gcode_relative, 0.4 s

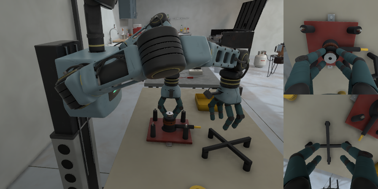R 535 -98 135, 0 0 -100, -41 91 0, 51, tips 19 -33 131, 19 33 131, -19 33 131, -19 -33 131. L 348 24 93, -1 0 -100, 100 1 -1, 25, tips 19 21 131, 19 -20 131, -19 -20 131, -19 21 131. Base. Camera 328 -699 474, -13 92 -38, 99 13 -2

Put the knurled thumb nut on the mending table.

T1 G91 G1 X0.0 Y0.0 Z0.0 A0.0 B0.0 C0.0 S51.2
T2 G91 G1 X0.2 Y0.6 Z-0.4 A-0.6 B-0.1 C-45.4 S24.3
